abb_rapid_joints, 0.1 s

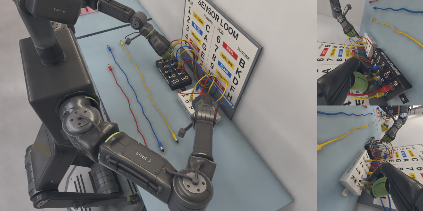R joints 91 61 -110 113 -98 21 133, 502 -167 93, 60 3 -80, 1 100 4, 2, tips 19 35 124, 16 60 125, 7 44 64, -10 43 57, -22 41 52. L joints 87 65 -102 112 89 -28 -58, 501 199 98, 59 1 -81, -1 100 1, 1, tips 17 -34 124, 16 -55 125, 7 -44 64, -10 -42 57, -22 -41 52. Torso joints 438. Base. Camera 76 -614 896, 26 55 -79, 91 -42 0
T_ROB_R: MoveAbsJ [91.5,61.2,-109.7,113.1,-98.4,20.6,132.6], vmax, fine, tool0;
T_ROB_R: g_MoveTo 1.9;
T_ROB_R: Set_thumb [19.4,35.3,124.0];
T_ROB_R: Set_index [16.0,60.2,125.2];
T_ROB_R: Set_middle [6.8,44.3,64.3];
T_ROB_R: Set_ring [-9.8,42.6,57.0];
T_ROB_R: Set_little [-21.6,41.4,51.8];
T_ROB_L: MoveAbsJ [87.2,65.3,-102.0,112.3,88.9,-27.8,-57.9], vmax, fine, tool0;
T_ROB_L: g_MoveTo 0.5;
T_ROB_L: Set_thumb [17.1,-34.3,124.3];
T_ROB_L: Set_index [16.1,-55.4,125.4];
T_ROB_L: Set_middle [6.8,-44.3,63.9];
T_ROB_L: Set_ring [-10.3,-42.3,57.1];
T_ROB_L: Set_little [-21.7,-41.4,51.9];
Set_torso [437.6];
Set_base [0.0,0.0,0.0];

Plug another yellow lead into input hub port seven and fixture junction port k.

T_ROB_R: MoveAbsJ [90.3,60.8,-109.8,112.6,-99.6,19.8,133.1], vmax, fine, tool0;
T_ROB_R: g_MoveTo 0.0;
T_ROB_R: Set_thumb [18.6,39.9,122.6];
T_ROB_R: Set_index [15.9,54.2,123.2];
T_ROB_R: Set_middle [6.7,44.3,64.8];
T_ROB_R: Set_ring [-10.0,43.1,56.6];
T_ROB_R: Set_little [-21.0,41.5,51.8];
T_ROB_L: MoveAbsJ [86.1,65.0,-102.2,111.9,88.3,-26.8,-58.1], vmax, fine, tool0;
T_ROB_L: g_MoveTo 0.2;
T_ROB_L: Set_thumb [17.1,-40.8,122.7];
T_ROB_L: Set_index [17.1,-50.3,123.4];
T_ROB_L: Set_middle [5.9,-44.1,64.9];
T_ROB_L: Set_ring [-10.3,-42.5,57.8];
T_ROB_L: Set_little [-21.4,-41.3,51.9];
